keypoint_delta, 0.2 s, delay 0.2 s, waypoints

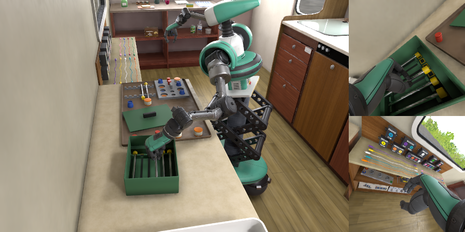R -25 600 1945, 0 100 -1, -97 0 25, 30, tips 15 25 124, 24 69 125, 7 69 125, -10 40 66, -21 39 60. L -76 730 828, 0 100 0, 100 0 8, 0, tips 15 -36 125, 16 -55 126, 7 -45 63, -10 -43 56, -22 -42 51. Base. Camera 779, 0 54 84, 100 0 0

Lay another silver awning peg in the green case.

R500500500505500499496500501t500500500i500500500m500500500r500500500l500500499 L500518500t501491497i502510496m500500501r500500500l500500501 B500500500
